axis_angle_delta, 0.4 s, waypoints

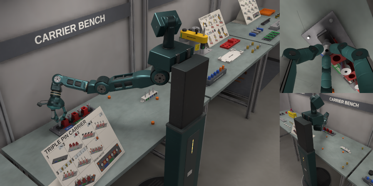R 515 428 87, 0 0 -100, 46 -89 0, 14, tips 0 -15 152, 14 8 153, -13 8 153. Base. Camera -882 1165 1174, 59 -62 -52, -73 -69 -1

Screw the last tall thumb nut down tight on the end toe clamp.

position: 0.1 0.0 -0.9; rotation: 0.00 0.00 -1.00 28.0; gripper: 1.4; thumb: 0.0 -0.1 0.0; index: 0.0 -0.1 -0.1; middle: 0.1 0.0 0.0
base: 0.0 0.0 0.0
